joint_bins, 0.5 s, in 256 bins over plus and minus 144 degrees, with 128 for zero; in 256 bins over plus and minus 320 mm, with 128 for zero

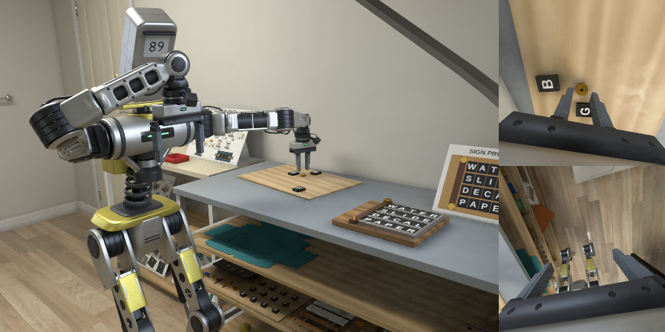R joints 109 33 -74 100 -68 112 -106, 386 -120 307, 0 0 -100, 0 -100 0, 110. L joints 89 55 101 62 -94 -81 -137, 97 740 47, 0 0 -100, -35 -94 0, 32. Torso joints 394. Base. Camera 1221 -723 519, -69 69 -24, 71 70 -4

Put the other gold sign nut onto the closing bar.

128 128 128 128 128 128 128 255 128 128 128 128 128 128 128 74 128 128 128 128
